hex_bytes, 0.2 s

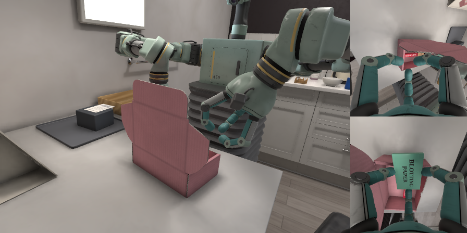R -46 267 643, -1 100 0, 92 0 40, 59, tips 0 -39 142, 33 18 140, -31 18 140. L 100 183 411, -44 86 26, -89 -46 2, 24, tips 0 20 133, 18 -10 133, -17 -10 133. Base. Camera 381, 2 34 94, 100 -5 0

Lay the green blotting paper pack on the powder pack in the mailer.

6548698FF802816893AFB8008008008008008008008008008047FB7FE800800800D39800800800800800800800800800800800800
